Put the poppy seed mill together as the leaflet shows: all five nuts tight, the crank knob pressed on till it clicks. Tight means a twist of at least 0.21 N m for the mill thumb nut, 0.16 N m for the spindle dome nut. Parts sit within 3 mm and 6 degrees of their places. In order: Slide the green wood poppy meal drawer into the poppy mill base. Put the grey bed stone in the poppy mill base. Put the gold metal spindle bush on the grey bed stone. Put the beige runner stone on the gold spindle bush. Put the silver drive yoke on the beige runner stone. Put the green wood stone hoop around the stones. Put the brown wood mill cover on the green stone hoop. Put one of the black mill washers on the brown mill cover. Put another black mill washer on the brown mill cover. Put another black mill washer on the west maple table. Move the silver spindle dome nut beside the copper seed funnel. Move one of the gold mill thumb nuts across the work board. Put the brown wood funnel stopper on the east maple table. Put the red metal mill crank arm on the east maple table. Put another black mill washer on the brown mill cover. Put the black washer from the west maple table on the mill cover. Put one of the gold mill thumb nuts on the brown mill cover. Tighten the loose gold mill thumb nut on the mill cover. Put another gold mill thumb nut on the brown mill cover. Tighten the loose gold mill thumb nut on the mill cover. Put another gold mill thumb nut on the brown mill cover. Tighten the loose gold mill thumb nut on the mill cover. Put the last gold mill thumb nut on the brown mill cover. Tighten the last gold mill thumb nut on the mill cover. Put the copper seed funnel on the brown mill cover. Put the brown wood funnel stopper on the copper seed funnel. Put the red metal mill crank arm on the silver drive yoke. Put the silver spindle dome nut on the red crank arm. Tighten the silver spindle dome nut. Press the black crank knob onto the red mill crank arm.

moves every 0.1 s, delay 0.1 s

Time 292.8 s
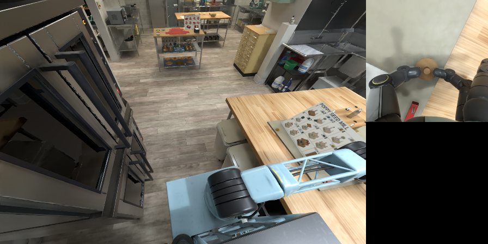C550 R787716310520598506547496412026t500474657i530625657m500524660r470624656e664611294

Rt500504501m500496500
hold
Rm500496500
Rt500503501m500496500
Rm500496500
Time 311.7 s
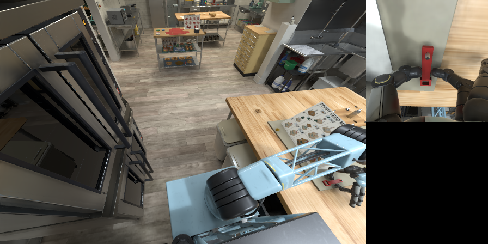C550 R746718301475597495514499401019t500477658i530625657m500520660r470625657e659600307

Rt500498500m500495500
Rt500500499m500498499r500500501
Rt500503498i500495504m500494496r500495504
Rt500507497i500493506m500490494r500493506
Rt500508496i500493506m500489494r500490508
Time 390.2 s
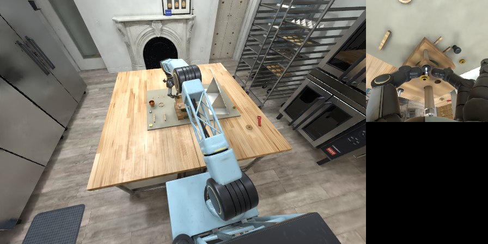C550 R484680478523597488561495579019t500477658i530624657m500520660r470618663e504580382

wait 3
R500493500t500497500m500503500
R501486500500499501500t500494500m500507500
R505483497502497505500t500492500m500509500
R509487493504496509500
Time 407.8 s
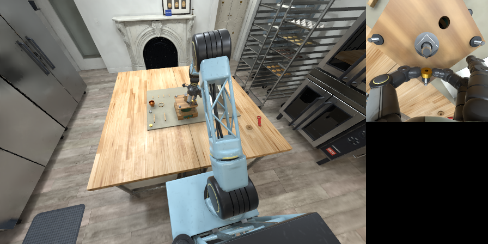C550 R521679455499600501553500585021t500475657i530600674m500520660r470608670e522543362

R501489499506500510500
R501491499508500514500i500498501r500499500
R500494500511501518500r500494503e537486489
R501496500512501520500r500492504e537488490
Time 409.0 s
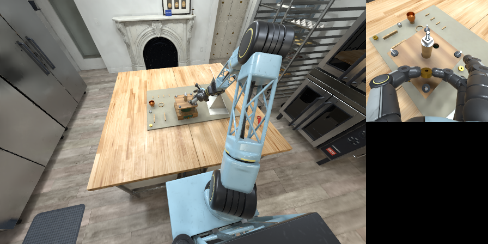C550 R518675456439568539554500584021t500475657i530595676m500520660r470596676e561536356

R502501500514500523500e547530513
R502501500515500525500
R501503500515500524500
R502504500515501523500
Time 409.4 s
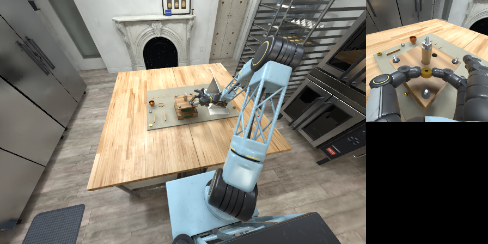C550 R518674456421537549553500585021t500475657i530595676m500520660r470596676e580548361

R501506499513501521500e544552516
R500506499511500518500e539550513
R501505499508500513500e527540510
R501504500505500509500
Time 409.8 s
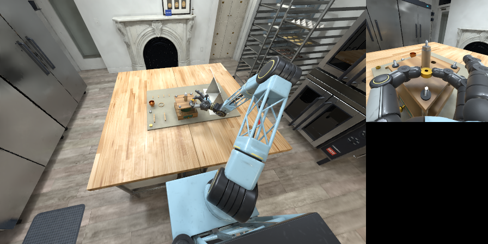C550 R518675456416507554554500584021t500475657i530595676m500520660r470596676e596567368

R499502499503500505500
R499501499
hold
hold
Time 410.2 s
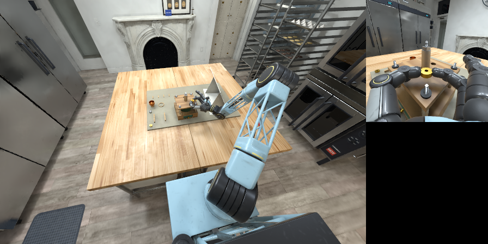C550 R518676456416500554554500584021t500475657i530595676m500520660r470596676e600575370

hold
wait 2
R500506500
R500511500
R500511500
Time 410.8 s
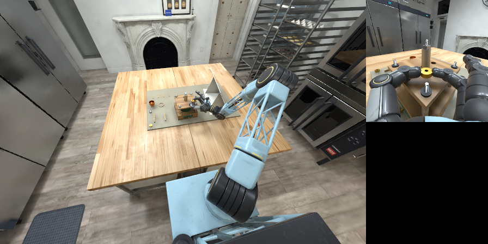C550 R518678456416500554554500584021t500475657i530595676m500520660r470596676e601576370

R500507500
hold
R500502500t500504499m500491496r500499500
hold
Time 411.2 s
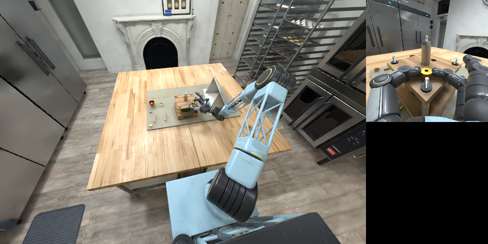C550 R518680456416500554554501584021t500476657i530595676m500520660r470596676e601578371

hold
Rt500503499m500494497
Rt500501500m500498499
Rt500500499m500501500
Rt500499500
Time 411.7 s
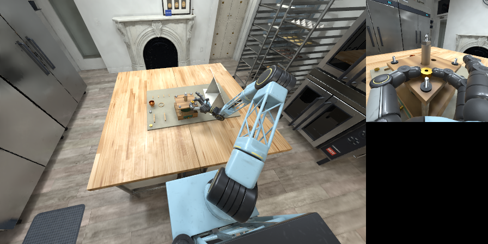C550 R518680456416500554554501584022t500475658i530595676m500520660r470595676e601578371

hold
Rt500498500m500501500
Rt500496500m500503500
Rt500491501i500510495m500508499r500510495
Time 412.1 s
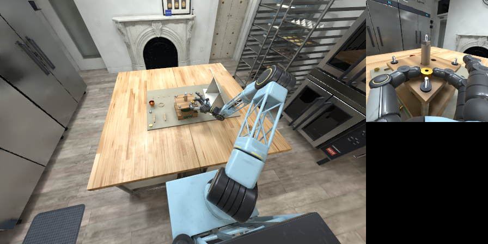C550 R518680456416500554554501584025t500474657i530595676m500522660r470595676e601578371

Rt500490501i500517491m500509499r500517491
Rt500490501i500520488m500505500r500517490
Ri500516489r500516489
Ri500513490r500513490
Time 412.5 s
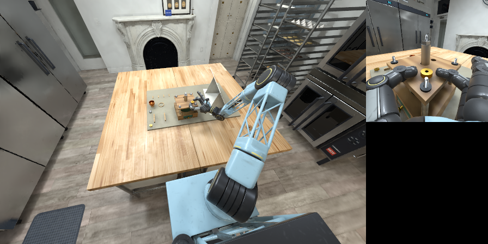C550 R518680456416500554554501584041t500466658i530613666m500530660r470611667e601578371

Ri500509493r500510493
Rt500499500r500506495
Ri500502498r500503497
Rt500501500i500501499
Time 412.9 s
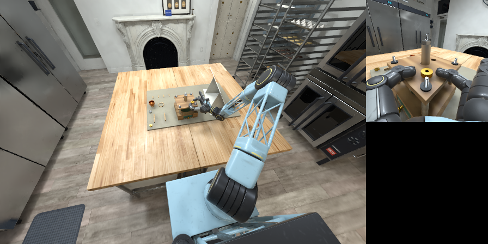C550 R518680456416500554554501584043t500463658i530624658m500530660r470623659e601578371

Rt500502500r500503497
Ri500503497r500503497
Rt500503500r500503497
Rt500503500
Rt500503500r500503497
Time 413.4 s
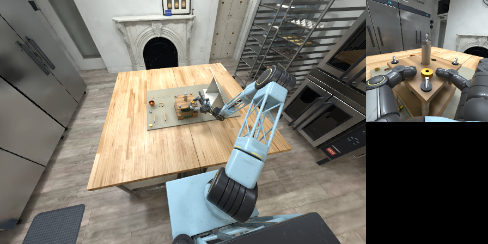C550 R518680456416500554554501584042t500465658i530622659m500530660r470618663e601578371

Rt500503500r500503497
Rt500503500
R500498501t500503500
R500494501501500499500
R499489501499500497500r500506495
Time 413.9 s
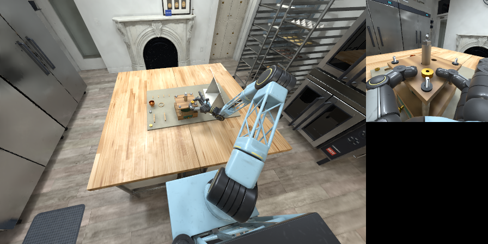C550 R518680456416500554554501584040t500467658i530622659m500530660r470616665e601578371

R499485500497500494500
R500481500494500490500e490461483
R500479499491500486500r500505496e484451477
R500476499489500482500r500505496e480445471
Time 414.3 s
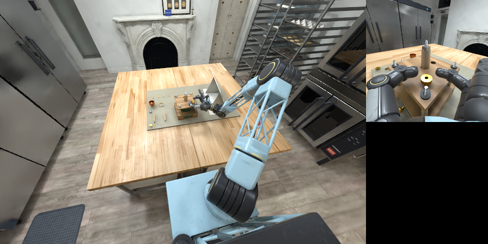C550 R518675456416509553554500584038t500468658i530622659m500530660r470618663e598568367

R499475499487499479500r500505496e478444467
R501477499486499478500r500504496e476449468
R503479499486500478500e464453473
R502481500487500479500r500503497e451457478
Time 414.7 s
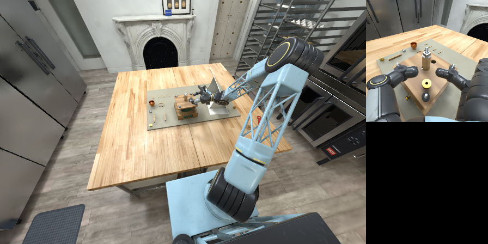C550 R519666455423541548553500585038t500468658i530622659m500530660r470623659e590546355

R499483500488500480500r500505496e446464483
R500485499488500481500e451472486
R502486499488499482500r500502498e457479489
R502488499488499482500e459484492
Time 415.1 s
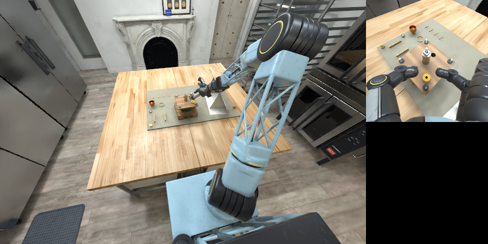C550 R520659455438568539554500584038t500468658i530622659m500530660r470625657e571530347

R500490499488500481500e460488495
R500490499488500481500e462492497
R502491498488499480500e465497501
R503494498486499479500e466502506
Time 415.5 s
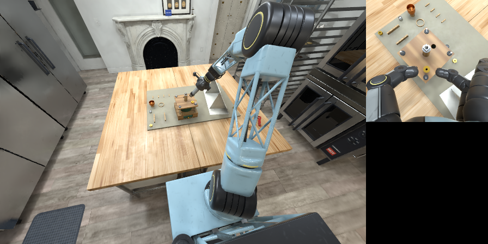C550 R521654454458587527554500584038t500468658i530622659m500530660r470625657e555525344

R503496498486500478500e468506511
R502498498487500478500e468509514
R502500498488500481500
R502502498490499486500
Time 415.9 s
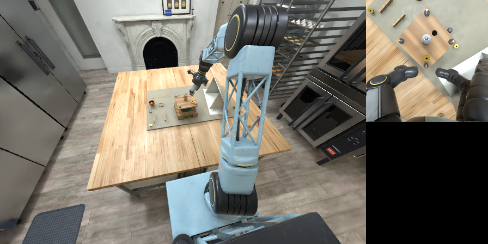C550 R523652454485598510554500584038t500468658i530622659m500530660r470625657e543527347

R501502499493499490500
R501502498
hold
hold
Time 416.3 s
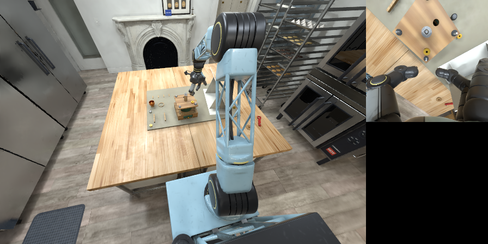C550 R524652453499600501554500584038t500468658i530622659m500530660r470625657e536530351

hold
hold
hold
hold
hold
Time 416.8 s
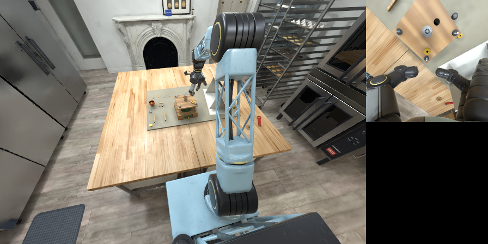C550 R524652453500600500554500584038t500468658i530622659m500530660r470625657e536530351

Rt500493507i500499501m500507507r500495504
Rt500477517i500488509m500526517r500485512
Rt500455519i500476515m500546518r500474517
Rt500450511i500477514m500550509r500472516
Rt500465503i500480510m500533501r500480510
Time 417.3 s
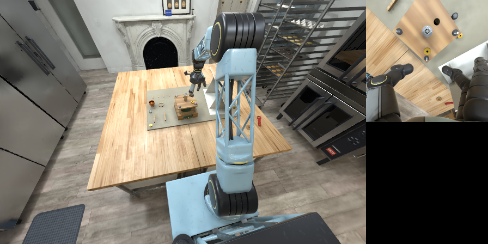C550 R524652453500600500554500584086t500447675i530610668m500556677r470611668e536530351

Rt500481498
Rt500491498m500505499r500496502
hold
Rt500499499i500497501m500498500r500497501
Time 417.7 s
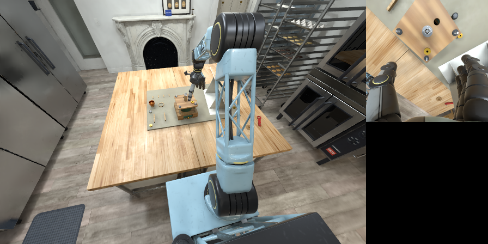C550 R524652453500600500554500584152t500410677i530591678m500590678r470591677e536530351

R500500500t500505499i500494500m500494500r500494500
R500501500500499500500t500508499i500491500m500491500r500491500
R500502500t500510500i500491500m500490500r500490500
R500503500500499500500t500510500i500491500m500490500r500490500
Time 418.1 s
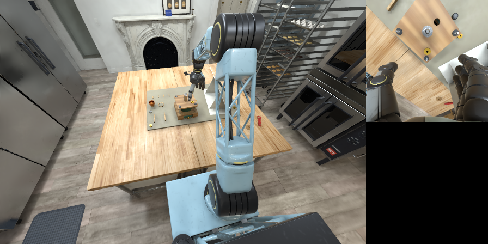C550 R524653453500600500553500585144t500415676i530583678m500582678r470582678e536530351

R499503501500498500500t500509500i500490500m500490500r500490500
R499503501t500507500i500489500m500490500r500490500
R499503500500498500500t500506500i500490500m500489500r500490500
R499503500500498500500t500506500i500490500m500489500r500489500
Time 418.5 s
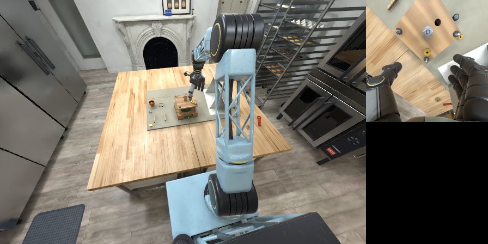C550 R524654453500600500551500586121t500425677i530570679m500569678r470570678e536531352

R499503500500497500500t500507499i500489500m500489500r500489500
R499504501500497500500t500508499i500489500m500489500r500489500
R499505501500497500500t500508500i500489500m500489500r500489500
R499505501500497500500t500509500i500489500m500488500r500489500
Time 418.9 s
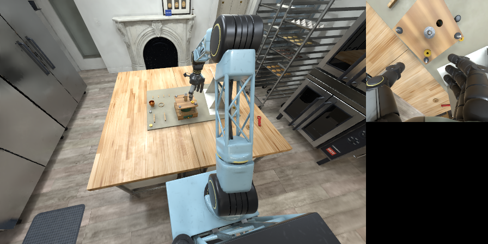C550 R524655453500600500547500588099t500433676i530557678m500556678r470556678e536531353

R499505500500497500500t500510500i500489500m500488500r500489500
R499505500500497500500t500510500i500489500m500488500r500489500
R498505501500497500500t500510500i500489500m500489500r500488500
R498506501500496500500t500510500i500488500m500489500r500488500
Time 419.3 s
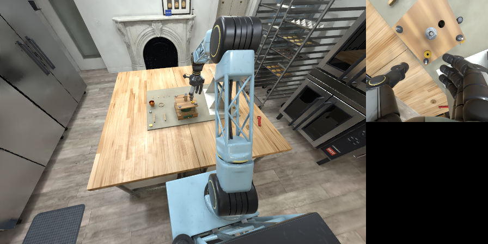C550 R523658454500600500543500590075t500443676i530544679m500541678r470543678e536532354

R498506501500496500500t500510500i500489500m500495500r500489500
R499506500500496500500t500511500i500494500m500494500r500495500
R499506501500496500500t500511500i500496500r500497500
R499506501500496500500t500512500
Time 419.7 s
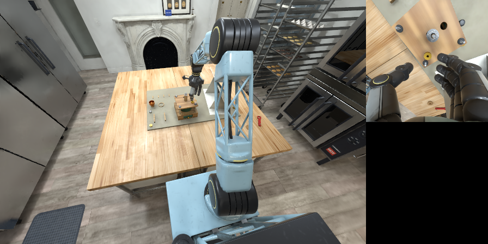C550 R522660454500600500538500593055t500455676i530533679m500533678r470532678e536534355

R498506501500497500500t500501499i500498499r500498499
R498505500501497500500t500503499i500497499m500497499r500497499
R499504500501497500500t500503500i500499500m500499500r500499500
R499504500500497500500t500505500
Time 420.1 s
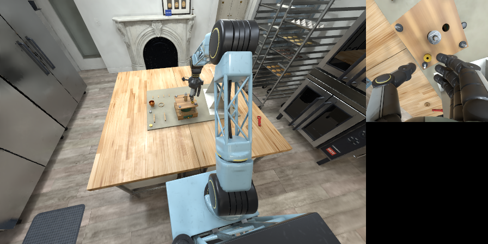C550 R522663454500600500533500594045t500461676i530530678m500530678r470530678e536535356

R499504501500497500500t500505500i500501500m500501500
R499504501500498500500t500502500i500499500m500499500r500499500
R499503500500498500500t500504499i500498499m500498499r500498499
R499503500500498500500t500502500i500501500m500501500r500501500
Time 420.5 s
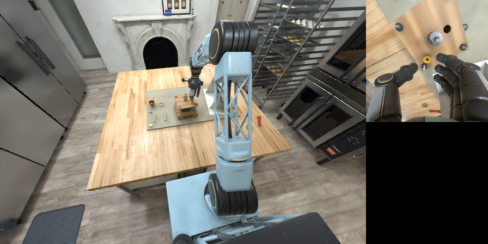C550 R521664455500600500530500595041t500466676i530530678m500530678r470530678e536535357

R500503500500498500500i500501500m500501500r500501500
R500503500
R500502500500499500500
R499502500500499500500
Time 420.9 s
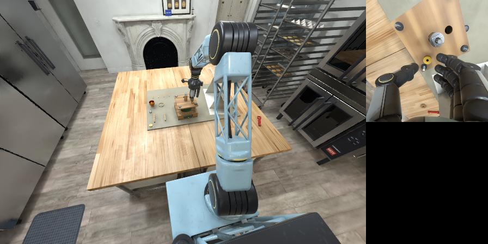C550 R521666455500600500527500596039t500467676i530530678m500530678r470530678e537536358

R499501500500499500500
R500501500500499500500
hold
hold
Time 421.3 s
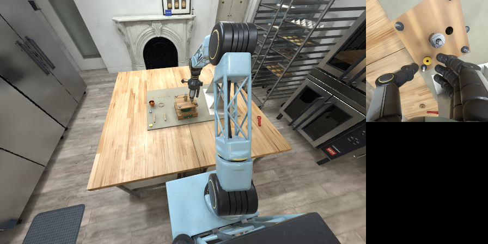C550 R521666455500600500526500597039t500467676i530530678m500530678r470530678e537536358

hold
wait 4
R500509500
R500519501
R500524501
